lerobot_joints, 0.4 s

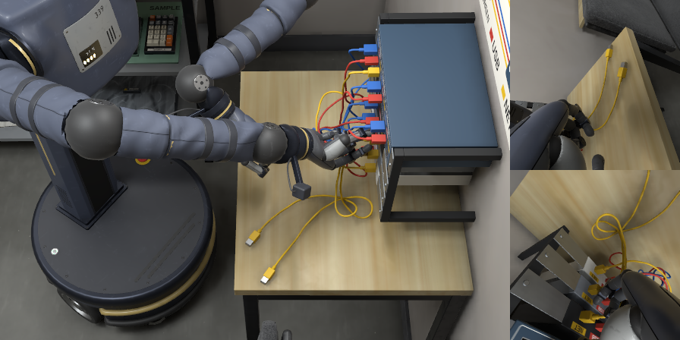R joints 111 5 -132 78 11 5 -62, 668 141 193, 57 82 7, -6 13 -99, 31, tips 15 14 124, 15 77 125, 6 43 75, -10 40 67, -21 39 59. L joints 81 23 -95 122 34 -99 59, 479 54 79, 23 44 -87, -89 47 0, 15, tips 17 -25 107, 17 -68 107, 7 -44 74, -10 -40 66, -22 -39 60. Torso joints 647. Camera 1019 -656 1394, -34 43 -84, 81 58 -3
{"right_j1.pos": 111.4, "right_j2.pos": 4.7, "right_j3.pos": -132.3, "right_j4.pos": 77.7, "right_j5.pos": 11.3, "right_j6.pos": 5.0, "right_j7.pos": -61.6, "right_grip.pos": 32, "right_thumb_x.pos": 14.9, "right_thumb_y.pos": 14.1, "right_thumb_z.pos": 124.0, "right_index_x.pos": 14.6, "right_index_y.pos": 77.2, "right_index_z.pos": 125.0, "right_middle_x.pos": 6.5, "right_middle_y.pos": 42.7, "right_middle_z.pos": 74.7, "right_ring_x.pos": -9.9, "right_ring_y.pos": 40.0, "right_ring_z.pos": 66.9, "right_little_x.pos": -21.2, "right_little_y.pos": 39.1, "right_little_z.pos": 59.2, "left_j1.pos": 81.0, "left_j2.pos": 23.1, "left_j3.pos": -95.2, "left_j4.pos": 121.7, "left_j5.pos": 33.5, "left_j6.pos": -98.7, "left_j7.pos": 58.9, "left_grip.pos": 16, "left_thumb_x.pos": 17.1, "left_thumb_y.pos": -25.5, "left_thumb_z.pos": 106.5, "left_index_x.pos": 17.2, "left_index_y.pos": -67.7, "left_index_z.pos": 107.3, "left_middle_x.pos": 6.6, "left_middle_y.pos": -43.8, "left_middle_z.pos": 74.0, "left_ring_x.pos": -10.0, "left_ring_y.pos": -40.0, "left_ring_z.pos": 65.8, "left_little_x.pos": -21.6, "left_little_y.pos": -38.6, "left_little_z.pos": 59.7, "t1.pos": 646.6}

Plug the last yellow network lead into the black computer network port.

{"right_j1.pos": 111.5, "right_j2.pos": 15.6, "right_j3.pos": -128.8, "right_j4.pos": 90.5, "right_j5.pos": 4.9, "right_j6.pos": 2.9, "right_j7.pos": -68.2, "right_grip.pos": 34, "right_thumb_x.pos": 14.8, "right_thumb_y.pos": 13.1, "right_thumb_z.pos": 123.5, "right_index_x.pos": 14.6, "right_index_y.pos": 76.3, "right_index_z.pos": 124.9, "right_middle_x.pos": 6.0, "right_middle_y.pos": 43.5, "right_middle_z.pos": 76.5, "right_ring_x.pos": -9.9, "right_ring_y.pos": 40.4, "right_ring_z.pos": 66.4, "right_little_x.pos": -21.2, "right_little_y.pos": 39.5, "right_little_z.pos": 59.9, "left_j1.pos": 80.0, "left_j2.pos": 17.6, "left_j3.pos": -94.7, "left_j4.pos": 114.8, "left_j5.pos": 33.9, "left_j6.pos": -100.9, "left_j7.pos": 61.2, "left_grip.pos": 16, "left_thumb_x.pos": 17.5, "left_thumb_y.pos": -25.3, "left_thumb_z.pos": 106.6, "left_index_x.pos": 17.7, "left_index_y.pos": -68.0, "left_index_z.pos": 107.8, "left_middle_x.pos": 6.6, "left_middle_y.pos": -43.9, "left_middle_z.pos": 74.1, "left_ring_x.pos": -10.1, "left_ring_y.pos": -39.9, "left_ring_z.pos": 65.7, "left_little_x.pos": -21.4, "left_little_y.pos": -38.6, "left_little_z.pos": 59.7, "t1.pos": 646.9}
